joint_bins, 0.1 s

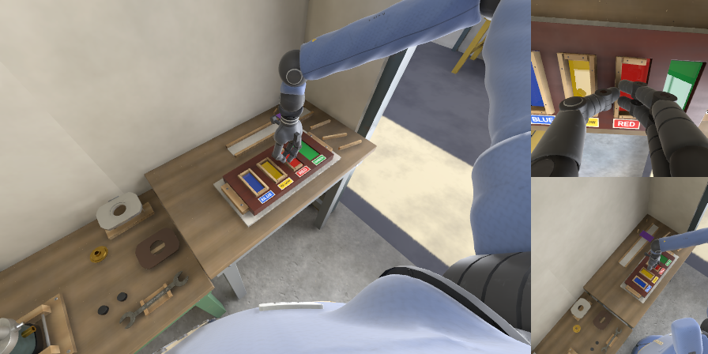R joints 105 39 -126 112 -61 1 -137, 693 -232 73, 0 1 -100, 44 -90 0, 0, tips 0 -11 176, 15 8 178, -15 8 177. Torso joints 797. Base. Head -13 53. Camera 128 -23 744, 58 -13 -80, -23 -97 0

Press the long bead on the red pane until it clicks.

132 130 126 124 128 133 129 2 128 126 128 128 129 128 128 129 128 128 128 128 128 128 128
